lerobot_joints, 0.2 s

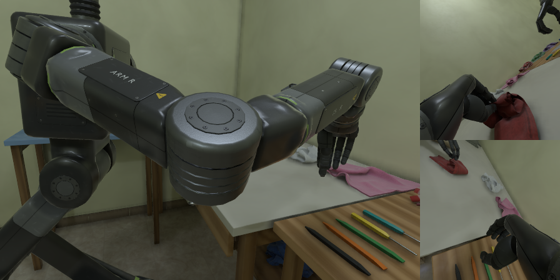R joints 69 40 -54 81 84 -72 -26, 569 -180 942, 0 0 -100, 53 85 0, 37, tips 15 21 124, 21 73 125, 4 73 125, -12 73 122, -28 75 109. L joints 20 75 -57 110 90 30 -26, 474 292 865, 71 -30 -64, -59 25 -77, 0, tips 15 -38 124, 21 -51 126, 3 -47 125, -12 -47 122, -27 -49 109. Torso joints 282. Base. Camera 235 -663 1139, 13 96 -26, 99 -12 4
{"right_j1.pos": 68.6, "right_j2.pos": 39.5, "right_j3.pos": -54.2, "right_j4.pos": 80.9, "right_j5.pos": 83.8, "right_j6.pos": -72.1, "right_j7.pos": -25.8, "right_grip.pos": 39, "right_thumb_x.pos": 15.3, "right_thumb_y.pos": 20.8, "right_thumb_z.pos": 124.1, "right_index_x.pos": 21.0, "right_index_y.pos": 72.9, "right_index_z.pos": 124.9, "right_middle_x.pos": 4.0, "right_middle_y.pos": 72.6, "right_middle_z.pos": 124.8, "right_ring_x.pos": -12.3, "right_ring_y.pos": 72.8, "right_ring_z.pos": 121.6, "right_little_x.pos": -27.5, "right_little_y.pos": 75.1, "right_little_z.pos": 109.0, "left_j1.pos": 20.2, "left_j2.pos": 75.0, "left_j3.pos": -56.9, "left_j4.pos": 110.0, "left_j5.pos": 90.0, "left_j6.pos": 29.8, "left_j7.pos": -26.2, "left_grip.pos": 0, "left_thumb_x.pos": 14.5, "left_thumb_y.pos": -38.4, "left_thumb_z.pos": 123.5, "left_index_x.pos": 21.1, "left_index_y.pos": -51.4, "left_index_z.pos": 126.0, "left_middle_x.pos": 2.9, "left_middle_y.pos": -47.0, "left_middle_z.pos": 125.4, "left_ring_x.pos": -12.5, "left_ring_y.pos": -46.8, "left_ring_z.pos": 121.8, "left_little_x.pos": -27.2, "left_little_y.pos": -49.0, "left_little_z.pos": 109.3, "t1.pos": 281.7, "forward.pos": 0.0, "left.pos": 0.0, "turn_left.pos": 0.0}

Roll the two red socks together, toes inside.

{"right_j1.pos": 68.6, "right_j2.pos": 39.5, "right_j3.pos": -54.2, "right_j4.pos": 80.9, "right_j5.pos": 83.8, "right_j6.pos": -72.1, "right_j7.pos": -25.8, "right_grip.pos": 39, "right_thumb_x.pos": 15.3, "right_thumb_y.pos": 20.9, "right_thumb_z.pos": 124.1, "right_index_x.pos": 21.0, "right_index_y.pos": 73.0, "right_index_z.pos": 124.9, "right_middle_x.pos": 4.4, "right_middle_y.pos": 71.8, "right_middle_z.pos": 124.6, "right_ring_x.pos": -12.0, "right_ring_y.pos": 72.3, "right_ring_z.pos": 121.2, "right_little_x.pos": -27.3, "right_little_y.pos": 75.5, "right_little_z.pos": 109.4, "left_j1.pos": 19.1, "left_j2.pos": 75.5, "left_j3.pos": -57.0, "left_j4.pos": 111.2, "left_j5.pos": 92.4, "left_j6.pos": 30.5, "left_j7.pos": -29.0, "left_grip.pos": 0, "left_thumb_x.pos": 19.4, "left_thumb_y.pos": -67.6, "left_thumb_z.pos": 109.7, "left_index_x.pos": 18.9, "left_index_y.pos": -30.3, "left_index_z.pos": 116.0, "left_middle_x.pos": 5.3, "left_middle_y.pos": -38.0, "left_middle_z.pos": 119.9, "left_ring_x.pos": -12.5, "left_ring_y.pos": -47.4, "left_ring_z.pos": 121.8, "left_little_x.pos": -27.1, "left_little_y.pos": -49.0, "left_little_z.pos": 109.3, "t1.pos": 281.7, "forward.pos": -0.2, "left.pos": 0.1, "turn_left.pos": 0.0}
